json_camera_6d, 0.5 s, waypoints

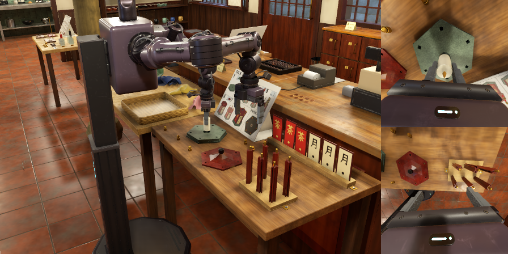R 224 -44 1378, 3 91 41, 59 32 -75, 110. L 85 -33 1859, 3 91 41, 13 -41 90, 35. Base. Camera 826, -4 -91 -41
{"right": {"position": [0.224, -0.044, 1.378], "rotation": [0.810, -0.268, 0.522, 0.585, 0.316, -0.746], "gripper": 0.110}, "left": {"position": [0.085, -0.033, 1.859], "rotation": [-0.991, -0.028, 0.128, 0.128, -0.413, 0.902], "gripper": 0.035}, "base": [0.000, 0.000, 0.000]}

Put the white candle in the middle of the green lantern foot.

{"right": {"position": [0.224, -0.044, 1.378], "rotation": [0.810, -0.268, 0.522, 0.586, 0.316, -0.746], "gripper": 0.110}, "left": {"position": [0.084, -0.032, 1.861], "rotation": [-0.991, -0.027, 0.128, 0.128, -0.413, 0.902], "gripper": 0.024}, "base": [0.000, 0.000, 0.000]}
